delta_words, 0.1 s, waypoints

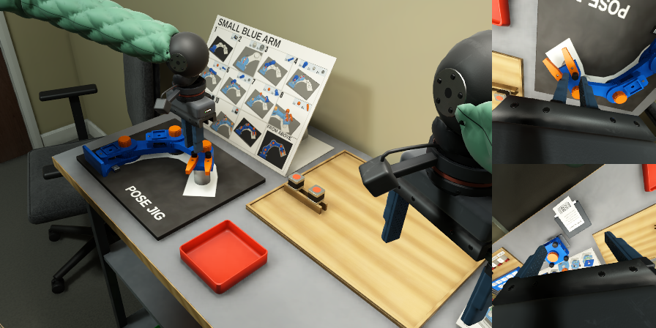R 196 364 325, 0 100 0, -42 0 91, 110. L -112 550 848, 1 100 0, -69 1 72, 21. Base. Camera 663, 0 58 81, 100 -1 0

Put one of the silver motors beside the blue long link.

R near 1 tipaway 0 L right 30 up 10 near 10 ccw 14 open 18 B500500500
